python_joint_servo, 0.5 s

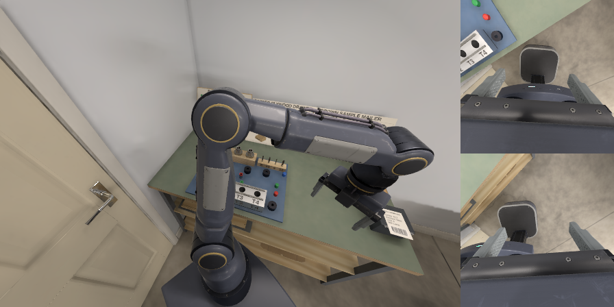R joints 9 4 14 94 -21 85 8, 391 -279 1196, 0 0 -100, 0 -100 0, 110. L joints -30 18 9 94 -18 82 44, 374 49 1183, 0 0 -100, 0 -100 0, 110. Torso joints 581. Base. Head 54 45. Camera 20 65 1598, 42 57 -71, 80 -59 0
right.servo_j([0.149, 0.065, 0.242, 1.636, -0.364, 1.483, 0.133])
right.gripper.move(0.110)
left.servo_j([-0.527, 0.310, 0.153, 1.645, -0.320, 1.425, 0.762])
left.gripper.move(0.110)
torso.move(0.581)
base.move(0.000, 0.000, 0.000)
head.move(0.934, 0.784)

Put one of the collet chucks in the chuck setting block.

left.servo_j([-0.374, 0.242, 0.061, 1.718, -0.339, 1.351, 0.642])
left.gripper.move(0.071)
head.move(0.932, 0.783)
